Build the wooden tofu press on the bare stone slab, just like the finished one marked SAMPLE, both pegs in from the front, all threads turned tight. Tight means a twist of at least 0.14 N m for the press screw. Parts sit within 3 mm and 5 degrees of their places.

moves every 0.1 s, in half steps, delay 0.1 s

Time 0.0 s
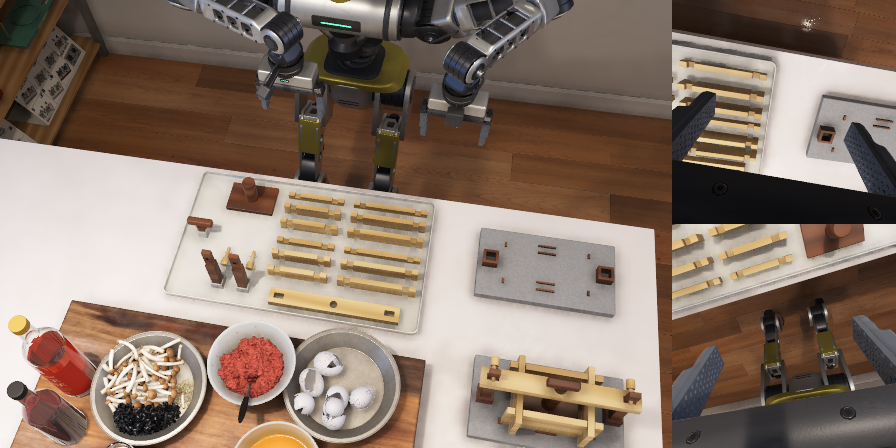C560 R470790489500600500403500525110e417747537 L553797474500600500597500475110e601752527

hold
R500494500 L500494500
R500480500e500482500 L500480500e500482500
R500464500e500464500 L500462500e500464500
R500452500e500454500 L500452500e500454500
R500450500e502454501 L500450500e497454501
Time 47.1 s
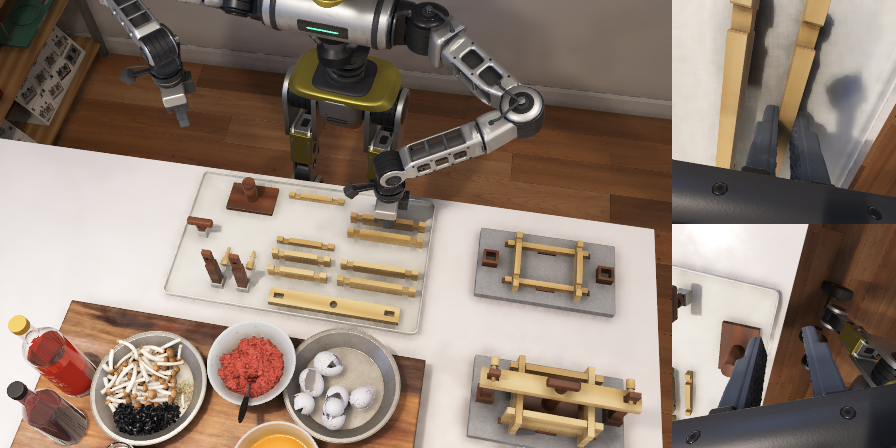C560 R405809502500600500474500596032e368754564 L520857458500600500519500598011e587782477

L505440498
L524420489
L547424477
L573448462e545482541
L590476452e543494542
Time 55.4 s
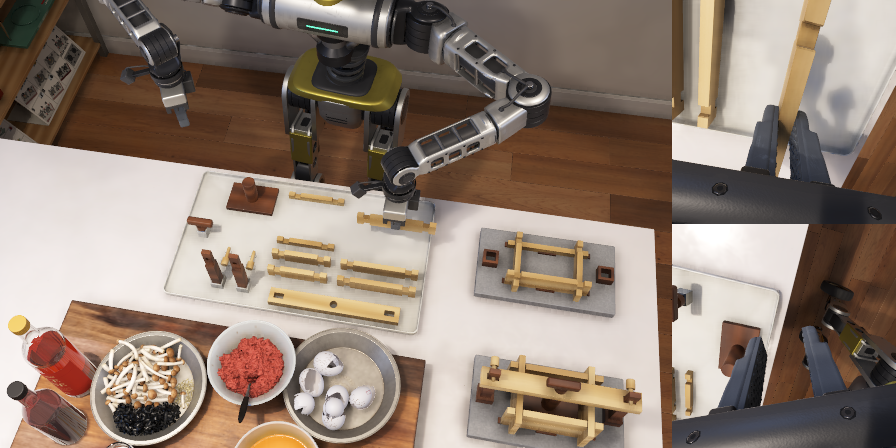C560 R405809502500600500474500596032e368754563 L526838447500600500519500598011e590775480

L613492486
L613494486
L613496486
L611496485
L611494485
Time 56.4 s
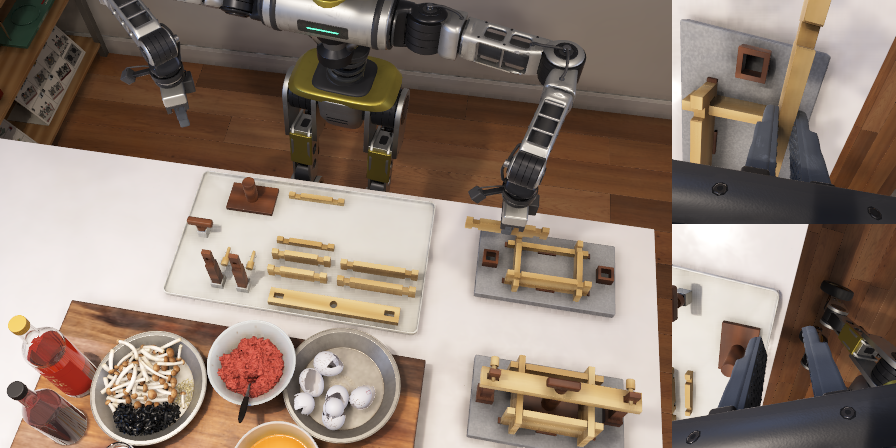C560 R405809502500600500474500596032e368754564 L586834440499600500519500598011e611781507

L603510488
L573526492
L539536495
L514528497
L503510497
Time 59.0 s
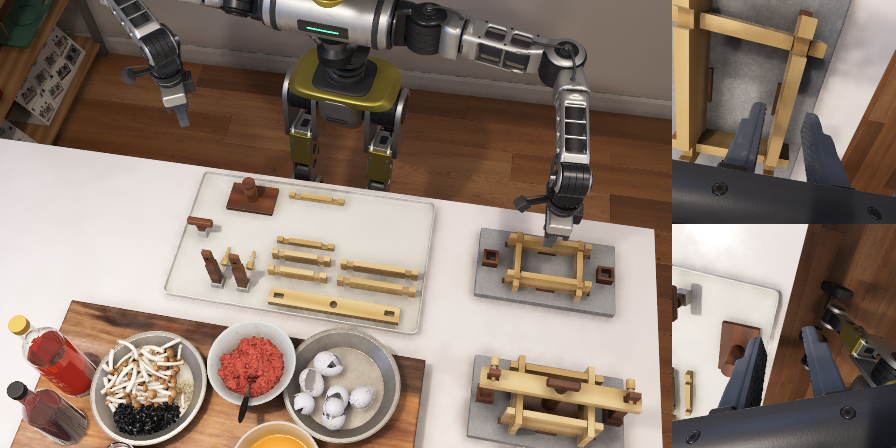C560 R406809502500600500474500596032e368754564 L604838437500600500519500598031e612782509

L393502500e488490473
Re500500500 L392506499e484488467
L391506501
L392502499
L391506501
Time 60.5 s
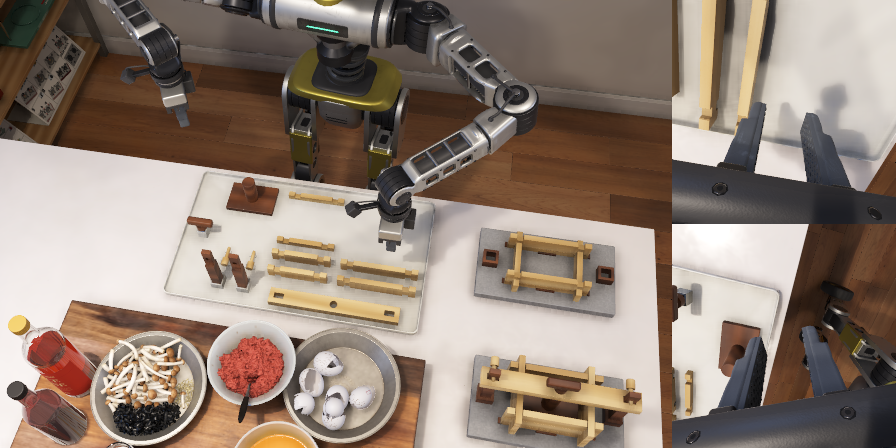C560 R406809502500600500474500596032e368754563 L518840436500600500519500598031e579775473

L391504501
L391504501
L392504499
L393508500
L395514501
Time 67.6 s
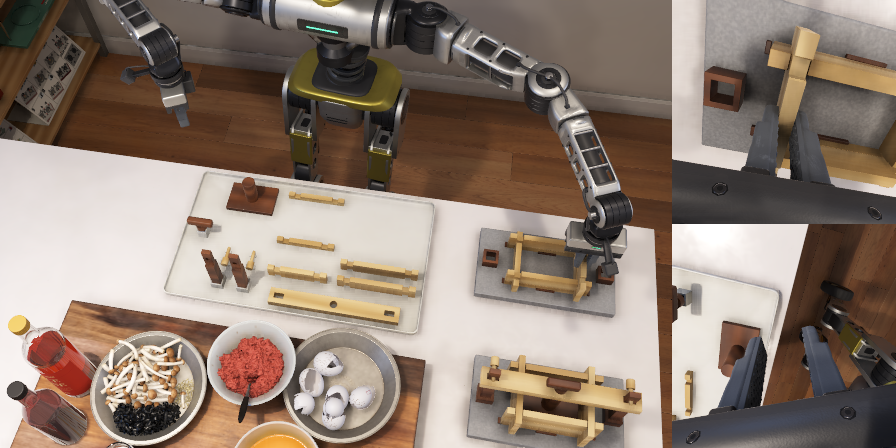C560 R405809502500600500474500596032e368754563 L623844422501600500402501519011e601780491

hold
hold
L500484500
L498454499
L478438501500506500503
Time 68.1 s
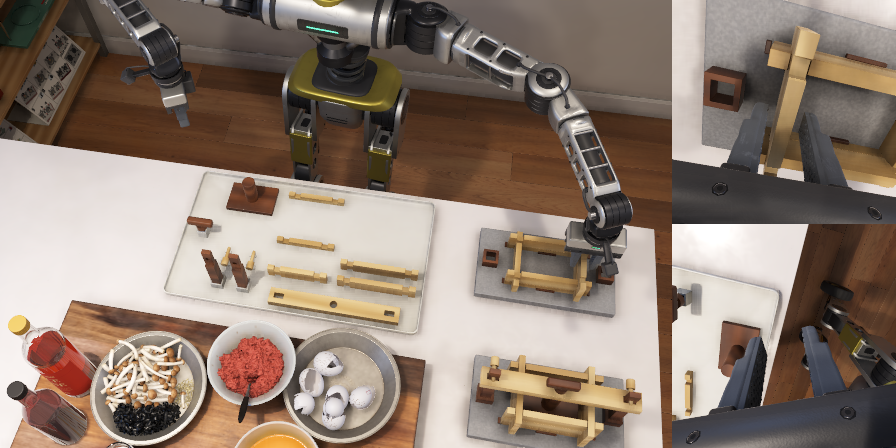C560 R405809502500600500474500596032e368754563 L623843422501600500402501519028e601780491

L443444501500516500500
L414466502502524501500
L396488503502530501500
L390502503502532501500
L385504503499532502500
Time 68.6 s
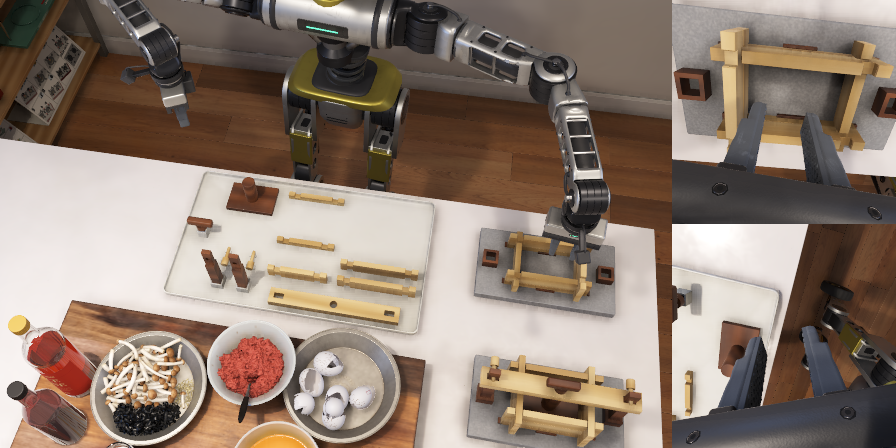C560 R405809502500600500474500596032e368754563 L606832423501600500406501535031e604777495

L385506503499534502500
L385506503502534501500
L385506503502532501500e477488473
L385506503501532503500
L388504502499534502500
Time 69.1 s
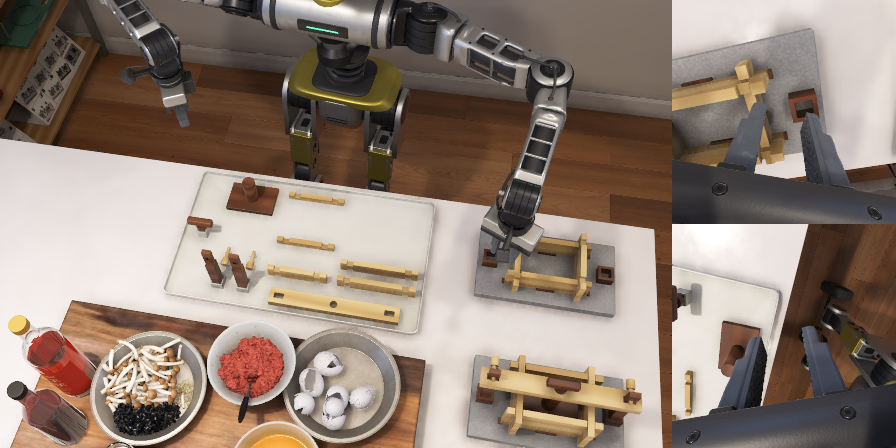C560 R405809502500600500474500596032e368754563 L576833423501600500421501561031e601776491

L388504502500534500500
L385504503500532500500
L385506503501532503500
L387506504501532503500
L388504502500532500500
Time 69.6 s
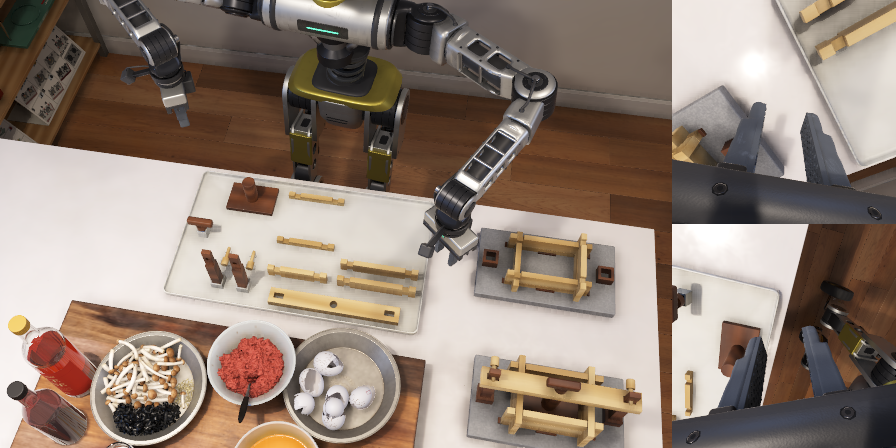C560 R405809502500600500474500596032e368754563 L546835424500600500443500582031e590775481

L388504502500534500500e435492459
L386504501499534502500e430492461
L388504502499532502500e423494462
L387506504500532500500
L387506504500534500500
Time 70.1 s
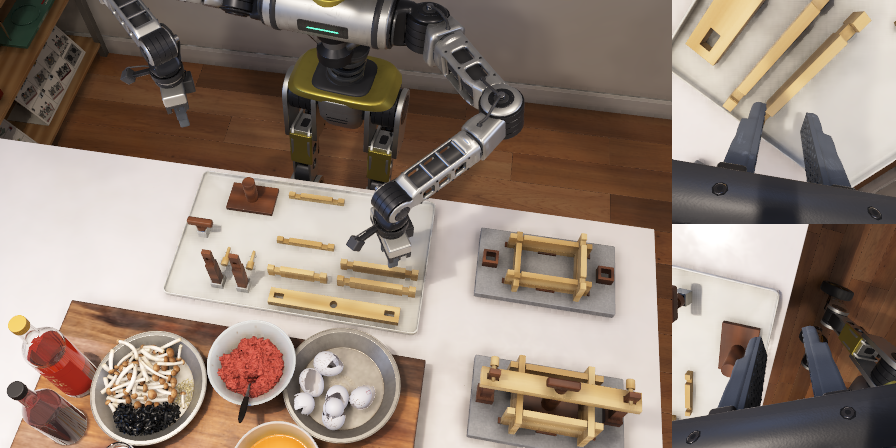C560 R405809502500600500474500596032e368754563 L516836425500600500470500596031e572773469

L387506504499534502500
L388504502499532502500
L388504502500532500500
L388512502500532500500
L394526502499530502500
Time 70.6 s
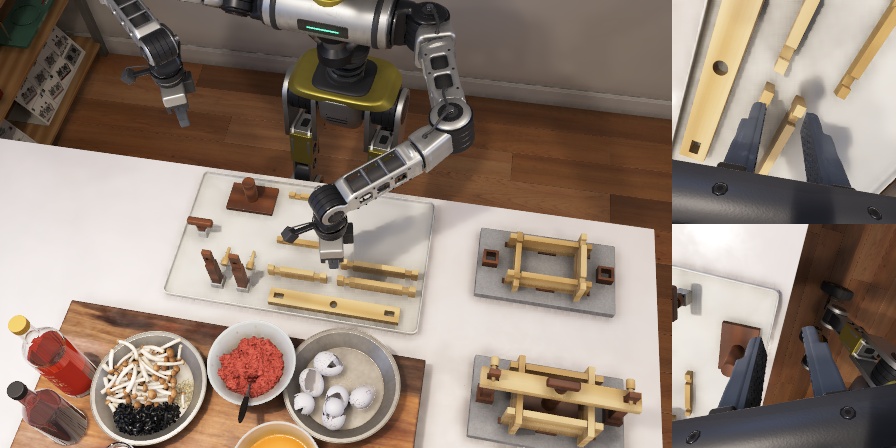C560 R406809502500600500474500596032e368754563 L486837425500600501500499600031e546775463

L417540501497524501500
L450548500497514501500
L478540499500506500500
L496520500500502500500
hold
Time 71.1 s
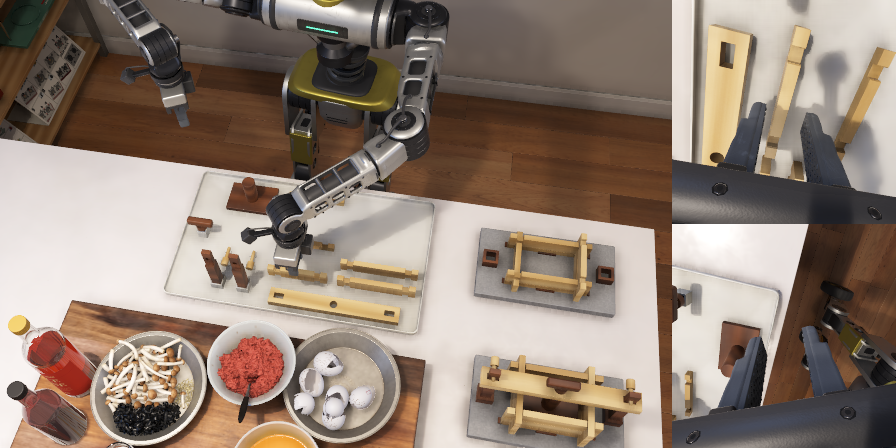C560 R405809502500600500474500596032e368754563 L468847426500600501519499598031e527782465

hold
L501500498
hold
hold
L500520500
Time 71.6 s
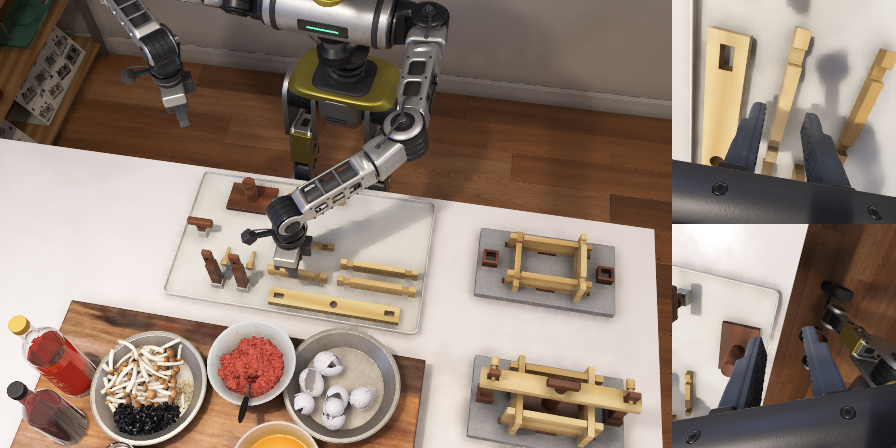C560 R405809502500600500474500596032e368754563 L468847426500600500519500598031e527782465

L500540500
L500548500
L500540500
L500524500
hold
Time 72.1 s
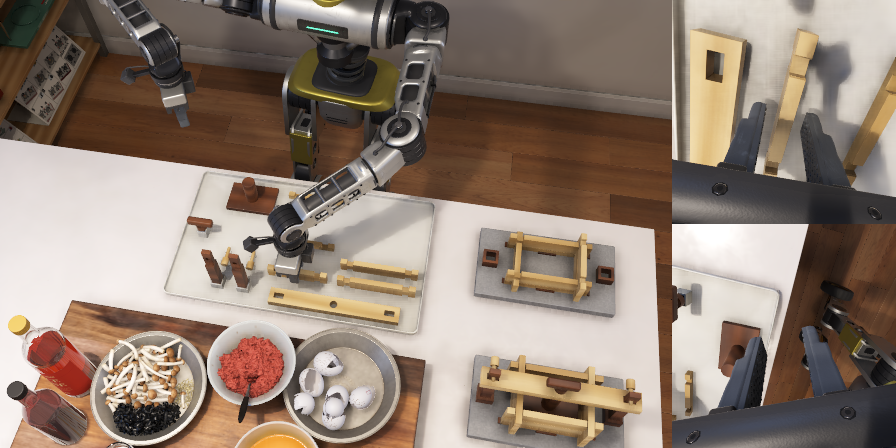C560 R405809502500600500474500596032e368754563 L468856426500600500519500598031e526786465

hold
L500498500500502500469
hold
L500500500500500500500
hold
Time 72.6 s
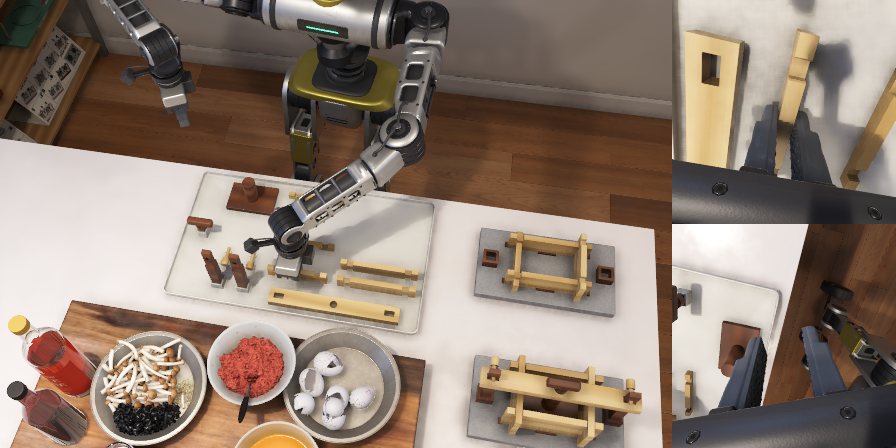C560 R405809502500600500474500596032e368754563 L468857426500600500520500598011e526787465

hold
hold
L500472500
L502440501
L507410499500498500500
L517404501500494500500
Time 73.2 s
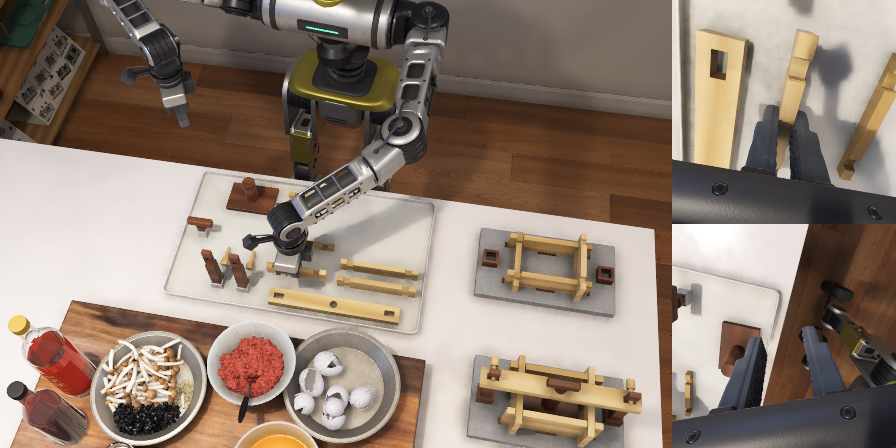C560 R405809502500600500474500596032e368754563 L468851426500600500519500598011e527784465

L548420501500482500500
L578446501502470501500
L598472501502464501500e597472498
L601488502500464500500
L601496504501462498500
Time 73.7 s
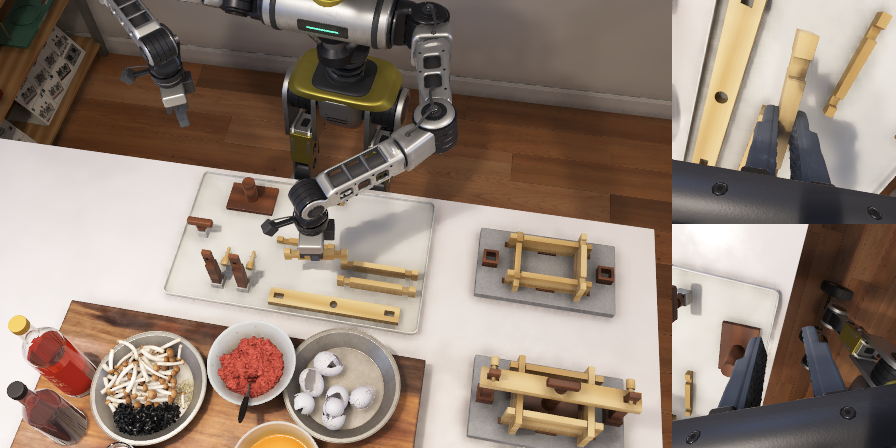C560 R406809502500600500474500596032e368754563 L482833426500600500500500600011e544773464

L603498503503462499500
L604498501503462499500
L604498501500462500500
L601496502500462500500
L601496502501464498500
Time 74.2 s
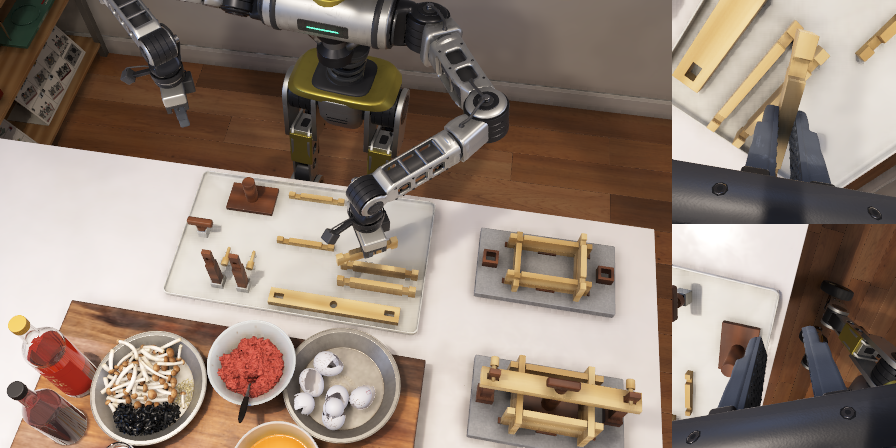C560 R405809502500600500474500596032e368754564 L510832427500600500466500594011e569772468

L601496502501464498500
L601496502500462500500
L603496503500462500500
L603496503501462498500e557500544
L602496501501462498500
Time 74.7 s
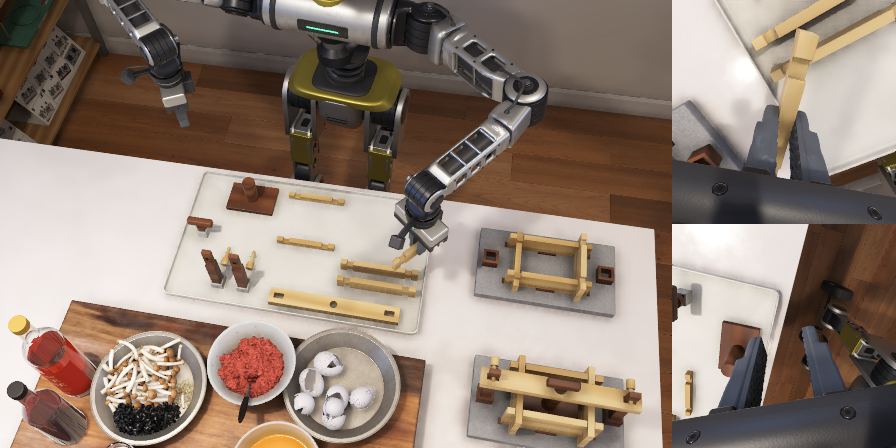C560 R405809502500600500474500596032e368754564 L537831427500600500436500577011e588773479

L600496500500462500500
L601496502500464500500
L603496503500464500500
L603496503501462498500
L601498502501462498500
